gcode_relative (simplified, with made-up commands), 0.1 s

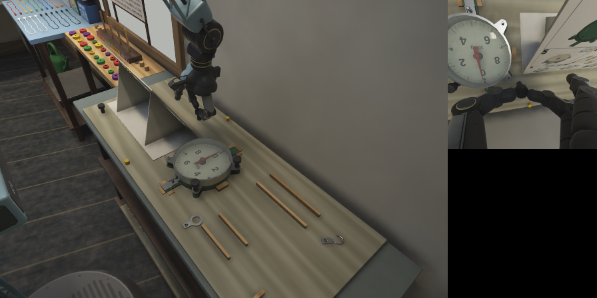R 696 76 161, 2 16 -99, 12 98 16, 18, tips 0 -23 159, 30 95 176, 0 19 160, -30 95 177. Camera 268 -573 722, 46 56 -69, 78 -63 1

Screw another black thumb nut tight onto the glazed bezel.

G91 G1 X4.6 Y-5.2 Z-11.2 A0.0 B-0.1 C-1.0 S3.4
